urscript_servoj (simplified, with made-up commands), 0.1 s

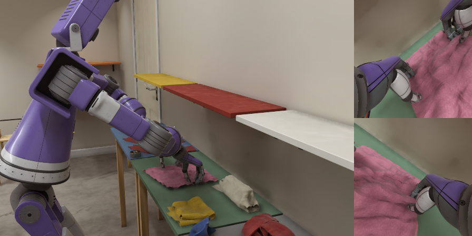R joints 71 12 -89 76 18 -67 83, 519 28 15, 0 0 -100, 100 -3 0, 13, tips 15 34 124, 21 61 125, 4 63 125, -13 57 122. L joints 86 53 -112 99 17 -39 86, 483 227 23, 2 0 -100, -99 11 -2, 54, tips 15 -12 124, 21 -82 125, 4 -82 125, -13 -82 122. Torso joints 492. Base. Camera 17 -1287 605, 31 93 -22, 95 -32 -2
right: servoj([1.2381, 0.2107, -1.5525, 1.3281, 0.3149, -1.1621, 1.4427])
right: rq_move(220)
right: set_thumb([0.015, 0.034, 0.124])
right: set_index([0.021, 0.061, 0.125])
right: set_middle([0.004, 0.063, 0.125])
right: set_ring([-0.013, 0.057, 0.122])
left: servoj([1.4940, 0.9285, -1.9616, 1.7307, 0.2922, -0.6762, 1.5017])
left: rq_move(111)
left: set_thumb([0.015, -0.012, 0.124])
left: set_index([0.021, -0.082, 0.125])
left: set_middle([0.004, -0.082, 0.125])
left: set_ring([-0.013, -0.082, 0.122])
set_torso([0.492])
set_base([0.000, 0.000, 0.0000])

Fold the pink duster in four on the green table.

right: servoj([1.2352, 0.2096, -1.5545, 1.3218, 0.3137, -1.1581, 1.4433])
right: rq_move(213)
right: set_thumb([0.015, 0.032, 0.124])
right: set_index([0.021, 0.062, 0.125])
right: set_middle([0.004, 0.064, 0.125])
left: servoj([1.4902, 0.9258, -1.9604, 1.7256, 0.2901, -0.6742, 1.5034])
left: set_thumb([0.015, -0.013, 0.124])
left: set_ring([-0.013, -0.081, 0.121])
set_base([0.000, 0.000, -0.0001])
